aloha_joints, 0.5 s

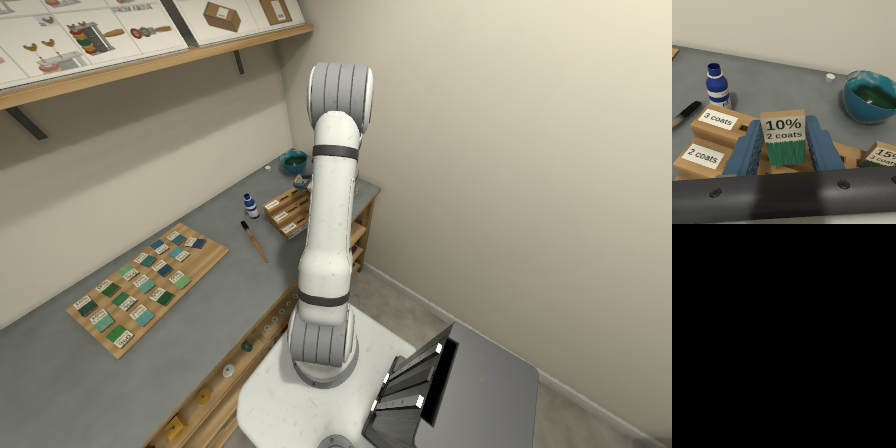R joints 63 34 120 102 58 15, 469 -393 1025, 92 3 -39, 12 -97 20, 39. Torso joints 547. Base. Camera -33 87 1574, 37 -53 -76, -82 -57 0
[1.098, 0.587, 2.101, 1.782, 1.016, 0.264, 0.35, 0.547, 0.000, 0.000, 0.000]

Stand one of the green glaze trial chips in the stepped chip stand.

[1.164, 0.769, 2.074, 2.085, 1.154, 0.263, 0.01, 0.547, 0.000, 0.000, 0.000]
